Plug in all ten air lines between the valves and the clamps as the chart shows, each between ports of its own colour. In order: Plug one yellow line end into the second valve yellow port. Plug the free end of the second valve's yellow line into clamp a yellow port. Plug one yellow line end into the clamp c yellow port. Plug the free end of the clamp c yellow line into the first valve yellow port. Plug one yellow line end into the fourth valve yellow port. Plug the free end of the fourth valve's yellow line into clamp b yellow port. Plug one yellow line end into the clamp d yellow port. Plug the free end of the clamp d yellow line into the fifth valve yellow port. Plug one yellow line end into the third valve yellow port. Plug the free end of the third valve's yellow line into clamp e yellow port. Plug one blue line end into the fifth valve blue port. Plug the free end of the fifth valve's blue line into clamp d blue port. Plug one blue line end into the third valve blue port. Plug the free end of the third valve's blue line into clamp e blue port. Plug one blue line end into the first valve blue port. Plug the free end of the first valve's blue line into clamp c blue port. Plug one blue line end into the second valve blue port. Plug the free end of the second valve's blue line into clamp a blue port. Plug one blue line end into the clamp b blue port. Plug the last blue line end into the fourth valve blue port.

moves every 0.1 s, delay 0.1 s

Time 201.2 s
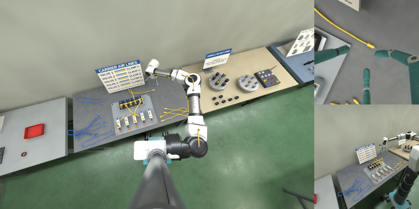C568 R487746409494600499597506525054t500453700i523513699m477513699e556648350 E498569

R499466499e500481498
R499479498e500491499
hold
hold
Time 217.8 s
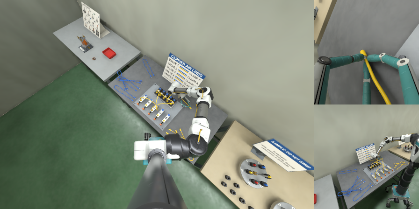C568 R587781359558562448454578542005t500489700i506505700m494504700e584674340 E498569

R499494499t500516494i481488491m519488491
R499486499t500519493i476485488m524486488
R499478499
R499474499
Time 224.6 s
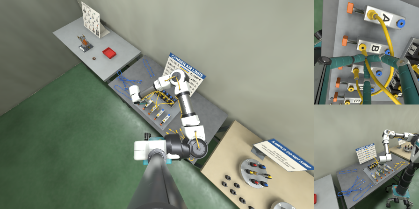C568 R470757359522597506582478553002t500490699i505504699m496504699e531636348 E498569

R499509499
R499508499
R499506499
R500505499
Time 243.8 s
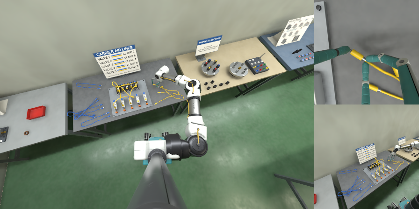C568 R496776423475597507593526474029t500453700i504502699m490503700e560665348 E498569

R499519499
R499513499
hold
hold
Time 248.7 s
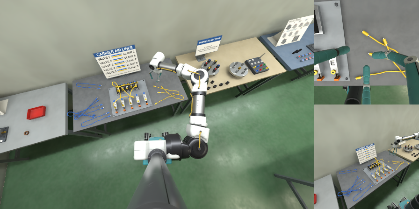C568 R497733415494600502596506473045t500453700i517510700m483509700e561635348 E498569

B501511493
B502521488
R495499498500500499500 B503530484
B504538479
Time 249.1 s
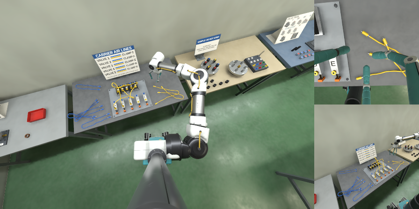C568 R494733414494600502596507473045t500453700i517510700m483509700e556635348 E498569

B505544474
B506550470
B506556467
B507561464
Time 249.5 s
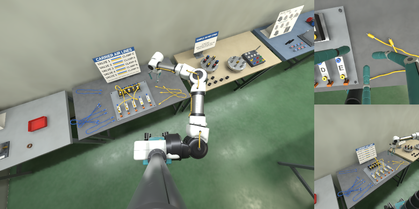C568 R494733414495600502596506473045t500453700i517510700m483509700e559635349 E498569

B508565461
B509568459
B509571458
B509572458
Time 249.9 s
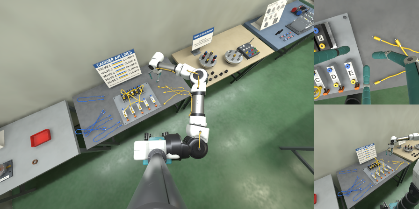C568 R495733415494600502596506473045t500453700i517510700m483509700e559635348 E498569

B509572458
B509571458
B508569459
B508566461
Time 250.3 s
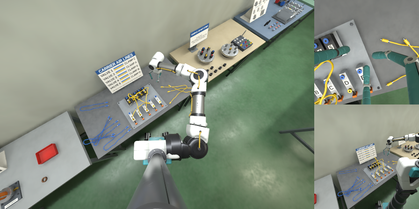C568 R497733415495600502596506473045t500453700i517510700m483509700e561635348 E498569

B508562463
B507557466
B506552470
B505545474
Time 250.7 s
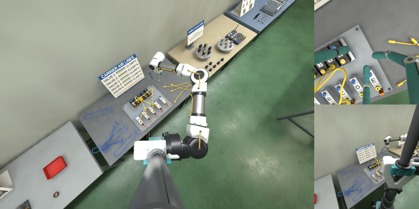C568 R498733415495600502596506473045t500453700i517510700m483509700e565635348 E498569

B504538478
B503530482
B502522487
B501513492
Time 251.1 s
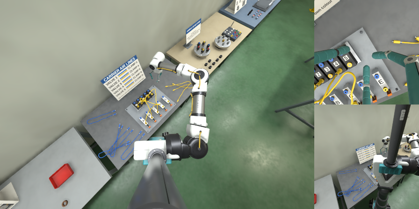C568 R498733415495600502596506473045t500453700i517510700m483509700e565635348 E498569

hold
hold
hold
hold
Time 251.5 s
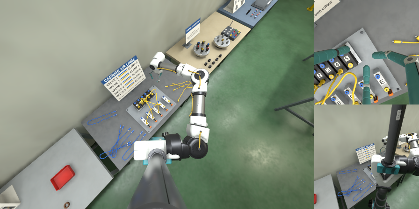C568 R498733415494600502596506473045t500453700i517510700m483509700e563635348 E498569

hold
hold
R498499499
R506499501500500501500
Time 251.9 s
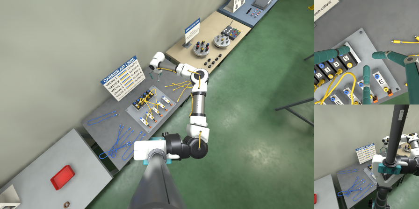C568 R497733415494600502596506473045t500453700i517510700m483509700e561635348 E498569

R518499503501501502500
R533498506501502503500
R545498509502503504500
R555498512502503506500e542504490
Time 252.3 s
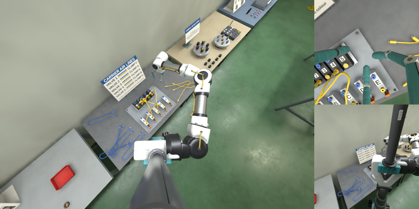C568 R504733416492600503595508471045t500453700i517510700m483509700e567636347 E498569

R561499513502503506500e545507487
R564499514502503507500e543507486
R565499514502504506500
R564500514502504506500
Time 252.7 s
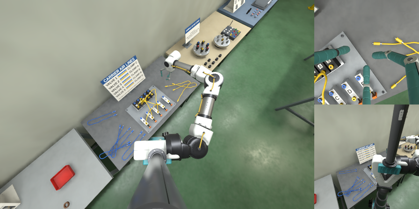C568 R524733422484599505593516468045t500453700i517510700m483509700e582637343 E498569

R562503513502504506500
R556512512502503506500
R548522510502503505500e518520492
R534532507502502503500e508521498
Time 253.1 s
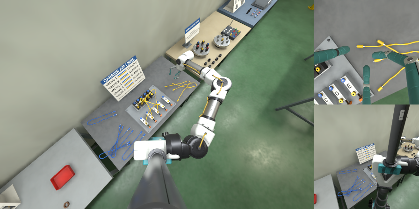C568 R547737427477597509590525464045t500453700i517510700m483509700e595643337 E498569

R521539504
R509543500
R502543499
R500543499
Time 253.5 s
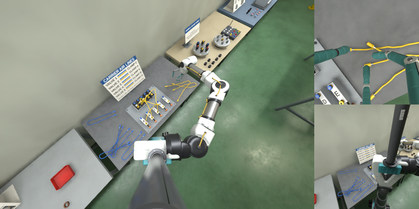C568 R552750429475596510589526464045t500453700i517510700m483509700e595649337 E498569

R499543499
R499543498e487526506
R499542498
R499537498
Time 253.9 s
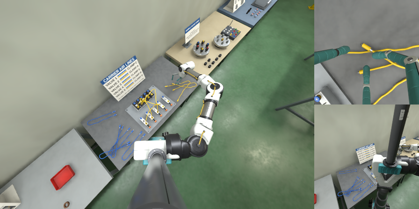C568 R552765429475596510589526464045t500453700i517510700m483509700e592658339 E498569

R499531498
R499519499
hold
hold
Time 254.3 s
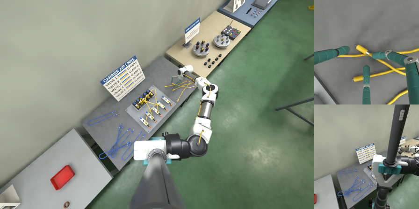C568 R552775429476596510589526464045t500453700i517510700m483509700e589664340 E498569

hold
hold
R499499498
hold
R499499497
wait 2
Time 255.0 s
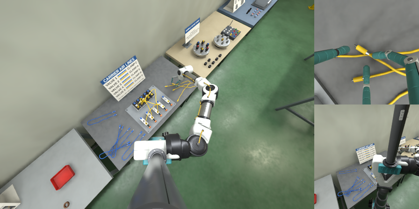C568 R552776429476596510589526464045t500453700i517510700m483509700e589665340 E498569

hold
R504500498500497500500
R510502498500494501500
R515505497500491501500
R516506497500490501500
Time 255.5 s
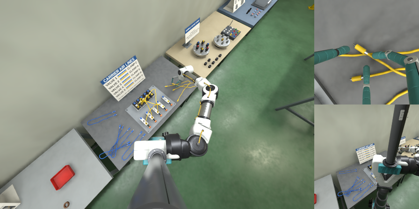C568 R554776428475596509590527466045t500453700i517510700m483509700e589666339 E498569

R512506497500492500500
R507507497500495500500
R502508498
R500509498
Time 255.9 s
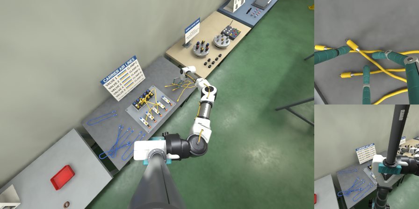C568 R559779428473596506593527476045t500453700i517510700m483509700e587670339 E498569

R499506498
hold
hold
Ri496497502m506497501
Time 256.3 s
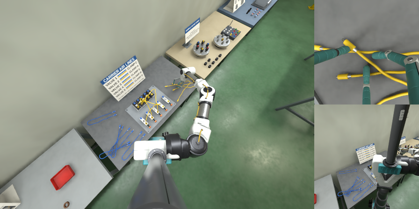C568 R559782428473596506593527476044t500453700i517510699m483509700e586671339 E498569

Ri495497501m507497500
R499499498i495497501m507497500
Ri492496499m509495498
Ri491496498m508495498
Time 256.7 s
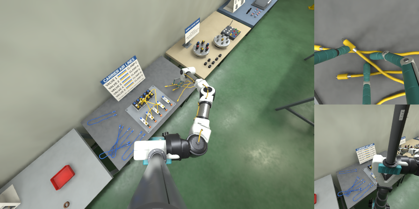C568 R559782428473596506593527476035t500453700i512506700m490506700e586671339 E498569

Ri491497497
Ri493498498
hold
hold
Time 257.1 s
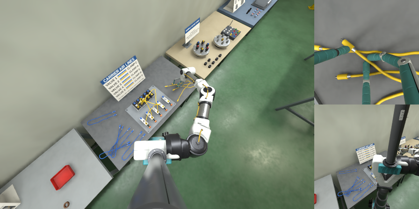C568 R559782428473596506593527476030t500453700i508503700m493503699e586672339 E498569

hold
hold
R499497498
hold
R499497499
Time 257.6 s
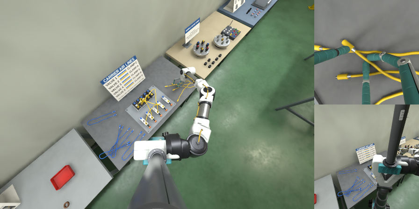C568 R559782428473596506593527476029t500453700i508503700m493503699e586672339 E498569

hold
hold
hold
R499489497501499500500
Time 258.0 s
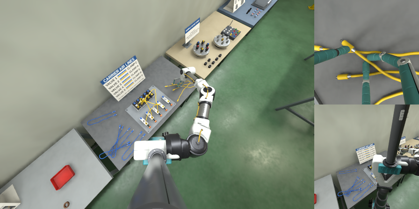C568 R559782428473596506593527476029t500453700i508503700m493503699e586671339 E498569

R499480496501498499500e507486500
R501476493501494499500
R501479489500489499500
R503487485500484500500
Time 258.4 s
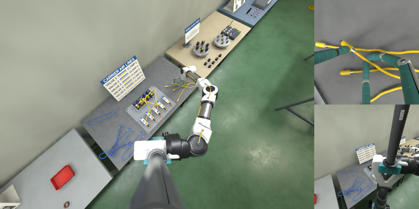C568 R559776427474596506594527480029t500453700i508503700m493503699e589667339 E498569

R504492483500480500500
R504496481500478500500
R504497480500476500500
R505498480500476499500
